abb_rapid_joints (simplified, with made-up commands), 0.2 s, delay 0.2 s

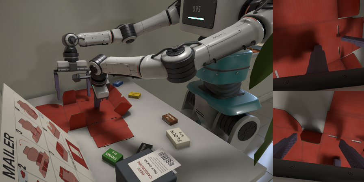R joints 66 22 -53 46 -114 84 -83, 636 -215 846, 8 21 -97, -98 -14 -11, 127. L joints 69 0 -85 55 -95 57 -123, 541 -133 823, 6 -48 -88, 12 -87 48, 0. Torso joints 383. Base. Camera 604 661 1256, -28 -86 -43, -95 32 -2
T_ROB_R: MoveAbsJ [65.6,21.5,-53.3,46.1,-114.3,84.4,-82.5], v10, fine, tool0;
T_ROB_R: g_MoveTo 127.2;
T_ROB_L: MoveAbsJ [68.8,0.3,-84.6,55.0,-95.1,57.0,-122.8], v10, fine, tool0;
T_ROB_L: g_MoveTo 0.0;
Set_torso [383.2];
Set_base [0.0,0.0,0.0];

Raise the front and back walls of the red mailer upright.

T_ROB_R: MoveAbsJ [65.5,22.3,-53.1,45.8,-114.0,84.2,-83.0], v20, fine, tool0;
T_ROB_L: MoveAbsJ [67.7,-0.7,-84.8,52.6,-95.1,56.1,-124.3], v50, fine, tool0;
Set_base [-0.1,0.0,0.0];
